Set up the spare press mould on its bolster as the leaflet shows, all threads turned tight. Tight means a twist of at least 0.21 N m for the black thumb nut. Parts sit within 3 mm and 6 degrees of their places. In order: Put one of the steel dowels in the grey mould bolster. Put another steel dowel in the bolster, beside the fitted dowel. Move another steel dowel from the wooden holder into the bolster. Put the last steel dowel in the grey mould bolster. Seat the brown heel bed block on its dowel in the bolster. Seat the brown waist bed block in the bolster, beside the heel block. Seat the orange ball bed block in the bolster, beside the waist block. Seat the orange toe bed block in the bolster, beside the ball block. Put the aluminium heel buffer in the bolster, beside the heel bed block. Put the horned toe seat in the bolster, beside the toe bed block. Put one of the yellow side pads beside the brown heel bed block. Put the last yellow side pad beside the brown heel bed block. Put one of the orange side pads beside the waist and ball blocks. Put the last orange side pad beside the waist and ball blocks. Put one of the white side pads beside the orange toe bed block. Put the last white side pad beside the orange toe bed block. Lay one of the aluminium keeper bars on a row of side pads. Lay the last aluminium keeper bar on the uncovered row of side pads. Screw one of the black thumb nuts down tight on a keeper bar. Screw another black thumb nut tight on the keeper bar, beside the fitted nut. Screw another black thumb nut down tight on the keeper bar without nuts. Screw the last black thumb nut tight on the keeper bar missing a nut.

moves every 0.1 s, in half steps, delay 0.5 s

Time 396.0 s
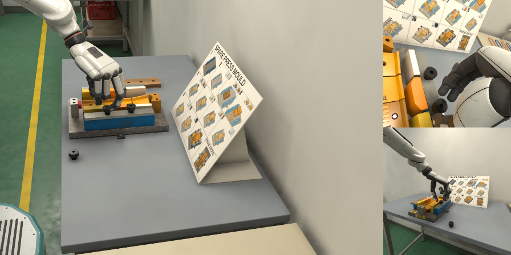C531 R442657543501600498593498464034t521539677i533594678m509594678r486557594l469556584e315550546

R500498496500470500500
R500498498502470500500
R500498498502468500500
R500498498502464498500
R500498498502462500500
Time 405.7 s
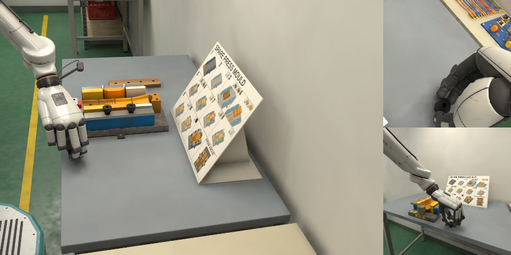C531 R424679506501600497559497419022t521543677i534587678m509586678r486558594l470556585e321551544

R500452500i499494498r500500496
R500420500t501510498i499494498m499495498r500501496l501501497
R502400504500498500500t501511497i499494498r500501496l500501497
R506392526500484500500t501513497i499493498m500494498r500501496l500501497
R514402553500468502500i499493498m500494498r499501496l500501497
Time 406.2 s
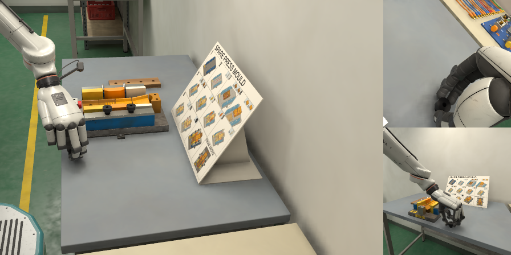C531 R424678506501600497559497419021t522545676i534587678m509586677r486558589l470556581e320551544

R526432586500450502500r499501497l500501497
R531472608500438502500r499502497
R534492619502432500500
R536498621502430500500
R533500610502436498500
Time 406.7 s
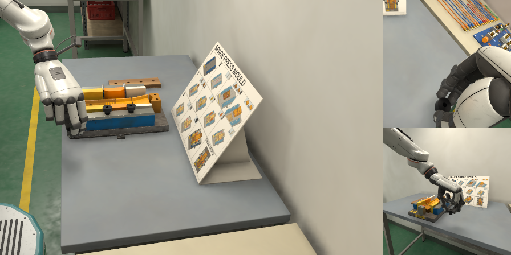C531 R425658508502600497563496422020t522545676i534586678m509586677r486558583l470558576e307550546

R529500604504440498500
R528500596506444500500
R528500596506444500500
R528502596504446498500
R529502600504442498500
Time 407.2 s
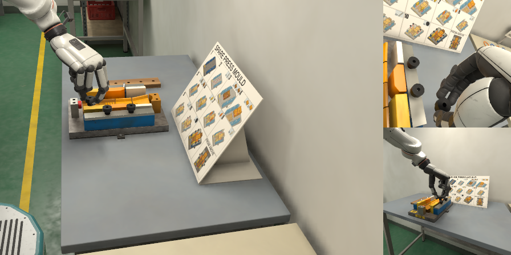C531 R434648540502600496597497474019t522545676i534586678m509586678r485560580l469559573e304550546

R529502600504442500500
R529504600506442500500
R527510602506442500500
R523524578504456498500
R511538543504476498500
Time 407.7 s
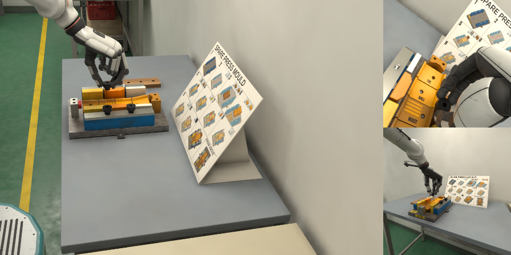C531 R442649567503600497596498528019t522545676i534586678m509586678r485560580l469559573e315550547

R501532512506492500500
R498516502
hold
R498500498
hold
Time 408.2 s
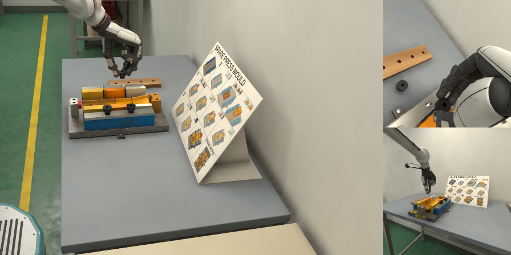C531 R449651591503600499573499568019t522545676i534586678m509586678r485560580l469559573e331553550

hold
R500500500500500502500
Rt500513497
R500500500500500502500
R498502500
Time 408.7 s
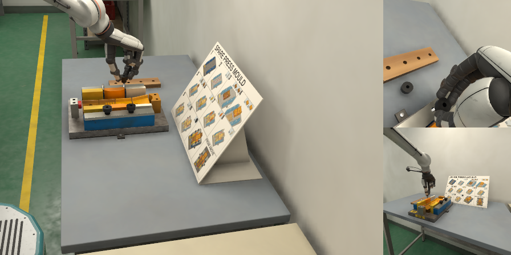C531 R449656593503600501571497571019t522545676i534586678m509586678r485560580l469559573e334554550

R498508500
R498508498
hold
hold
hold
